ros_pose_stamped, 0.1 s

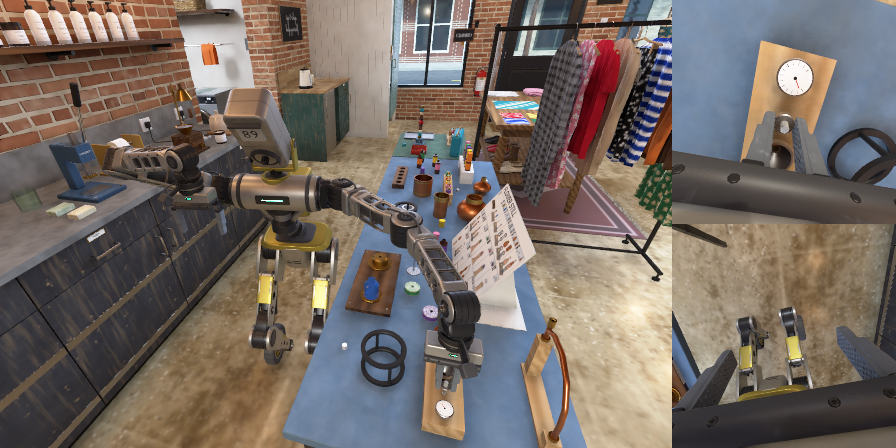R 315 -134 281, 0 0 -100, 0 -100 0, 110. L 561 523 69, 12 -2 -99, -11 -99 0, 21. Base. Camera 1025 379 751, -84 -16 -51, -16 99 -4
right_pose: {position: {x: 0.3146, y: -0.1344, z: 0.2812}, orientation: {x: -1.000, y: 0.000, z: 0.000, w: 0.001}}
right_gripper: {position: 0.1100}
left_pose: {position: {x: 0.5613, y: 0.5230, z: 0.0694}, orientation: {x: 0.996, y: -0.057, z: 0.062, w: 0.006}}
left_gripper: {position: 0.0207}
base: {forward: 0.0000, left: 0.0000, turn_left: 0.000}

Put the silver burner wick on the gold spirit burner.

left_pose: {position: {x: 0.5573, y: 0.5201, z: 0.0969}, orientation: {x: 0.996, y: -0.064, z: 0.062, w: 0.006}}
left_gripper: {position: 0.0002}
